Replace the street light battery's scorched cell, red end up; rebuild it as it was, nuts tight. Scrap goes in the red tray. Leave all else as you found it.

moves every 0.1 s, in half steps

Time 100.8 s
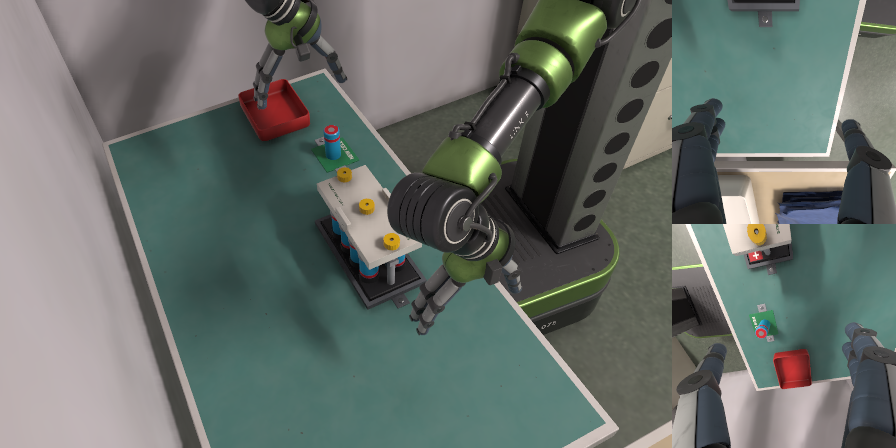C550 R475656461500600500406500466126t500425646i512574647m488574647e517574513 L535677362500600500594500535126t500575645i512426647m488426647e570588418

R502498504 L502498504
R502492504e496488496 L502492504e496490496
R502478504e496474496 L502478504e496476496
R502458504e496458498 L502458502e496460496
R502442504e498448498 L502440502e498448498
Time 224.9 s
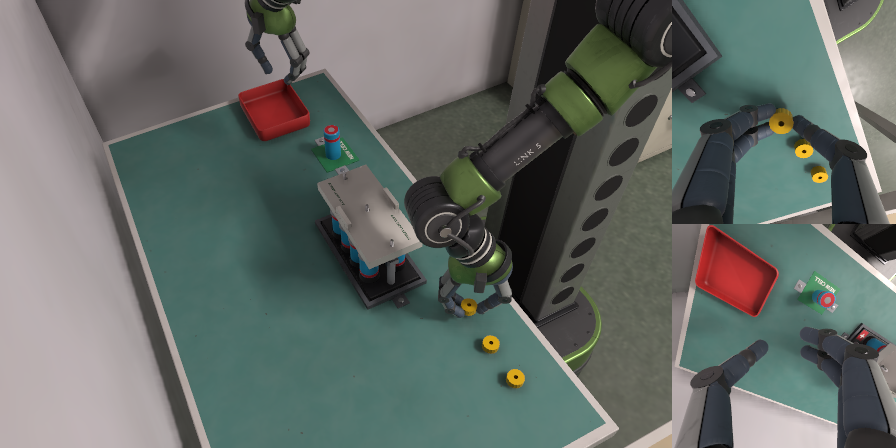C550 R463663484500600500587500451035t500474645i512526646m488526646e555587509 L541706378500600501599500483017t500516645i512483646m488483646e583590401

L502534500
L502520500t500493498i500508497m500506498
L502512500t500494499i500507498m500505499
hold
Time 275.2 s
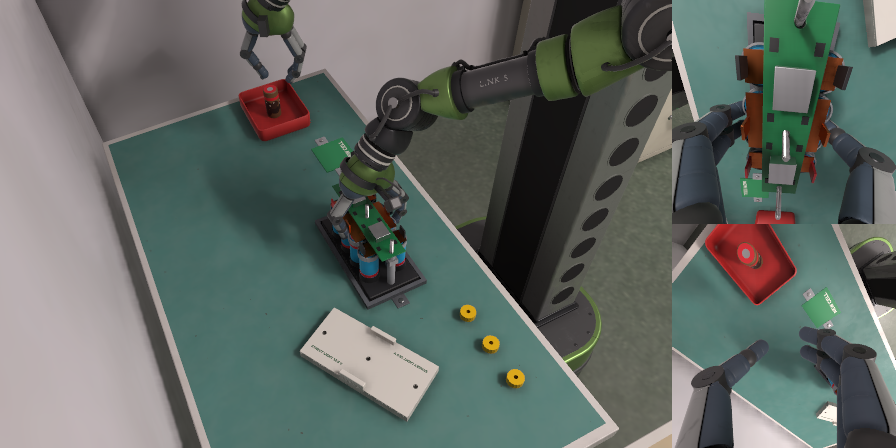C550 R462664484500600500599500488034t500474645i512525647m488525647e559586508 L501693414500600501410501457074t500545645i512454647m488454647e586590399

hold
hold
hold
hold
hold
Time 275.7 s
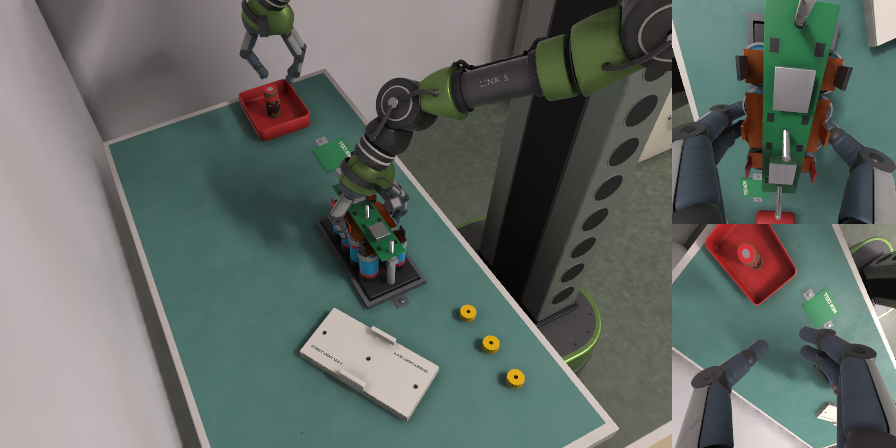C550 R462664484500600500599500488034t500474645i512525647m488525647e559586508 L501693414500600501410501457074t500545645i512454647m488454647e586590399

Lt500486500i500512499m500512499
Lt500495500i500504500m500505500
Lt500501500i500499500m500499500
Lt500502500i500498500m500498500
Lt500503500i500497500m500497500
Lt500503500i500496500m500496500
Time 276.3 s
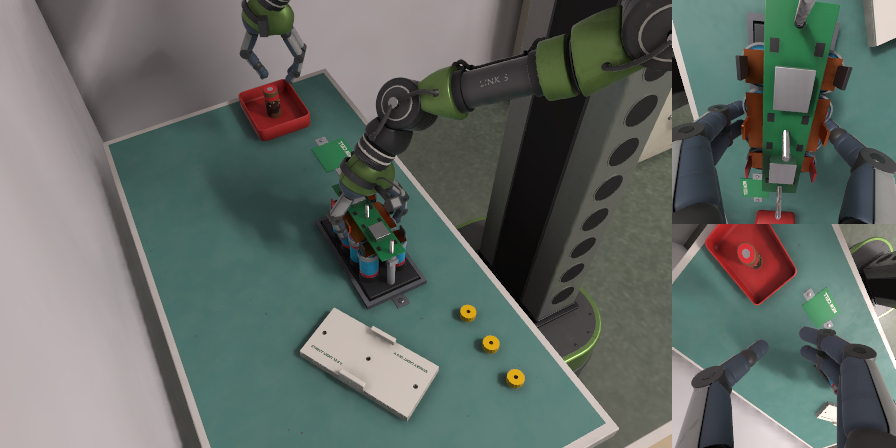C550 R462664484500600500599500488034t500474645i512525647m488525647e559586508 L501693414500600501410501457080t500548645i512451647m488451647e586590399

Lt500512500i500489500m500489500
Lt500517500i500485500m500485500
Lt500514500i500488500m500488500
hold
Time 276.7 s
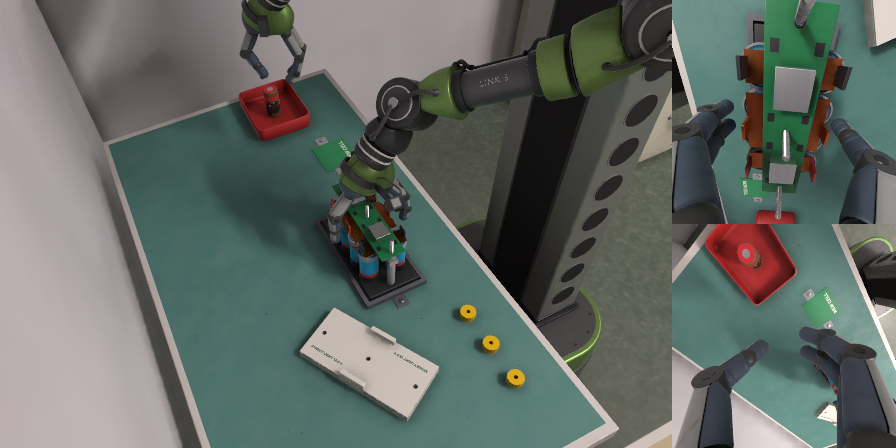C550 R462664484500600500599500488034t500474645i512525647m488525647e559586508 L501693414500600501410501457110t500564645i512437647m488437647e586590399

Lt500502500
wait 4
L502486500
L502468500
L502436500500496500500
